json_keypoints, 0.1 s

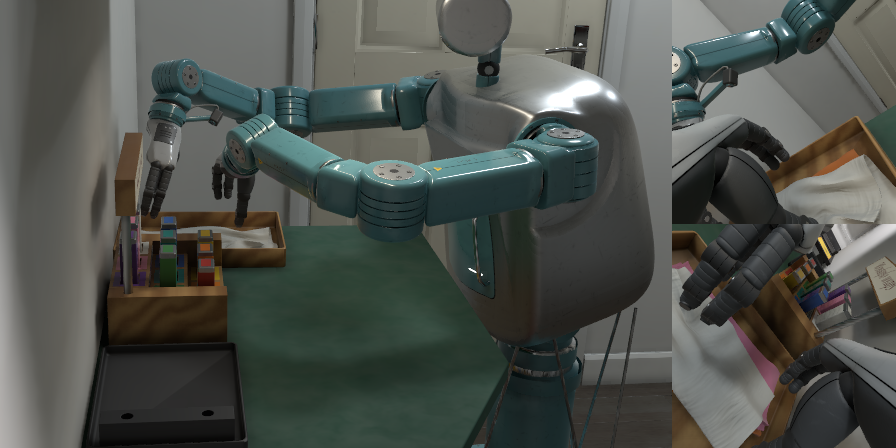R 691 -159 879, 22 -11 -97, 23 97 -6, 70, tips 15 4 124, 21 89 125, 4 89 125. L 566 -97 883, 3 -30 -95, -12 94 -30, 66, tips 15 -6 124, 21 -87 125, 4 -88 125. Base. Camera 883 1522 1416, -28 -90 -32, -96 29 4
{"right": {"points": [663.8, -144.8, 995.1, 680.3, -202.5, 881.8, 701.2, -114.7, 876.2], "thumb": [14.9, 3.9, 124.1], "index": [20.8, 89.5, 125.1], "middle": [4.2, 89.1, 125.2]}, "left": {"points": [562.2, -60.7, 997.8, 560.7, -56.2, 870.4, 571.4, -137.7, 896.6], "thumb": [15.5, -6.2, 124.1], "index": [21.3, -87.0, 124.8], "middle": [4.1, -87.9, 125.1]}, "base": [0.0, 0.0, 0.000]}

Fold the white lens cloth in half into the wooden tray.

{"right": {"points": [663.2, -147.9, 1005.1, 679.7, -205.4, 891.7, 700.5, -117.9, 886.2], "thumb": [15.1, 4.6, 124.0], "index": [21.2, 89.4, 125.3], "middle": [4.3, 89.3, 125.2]}, "left": {"points": [570.7, -64.0, 1001.2, 570.1, -57.9, 873.9, 580.8, -139.6, 899.0], "thumb": [15.5, -6.4, 124.0], "index": [21.3, -87.7, 125.2], "middle": [4.0, -87.9, 125.5]}, "base": [-0.1, 0.0, 0.000]}
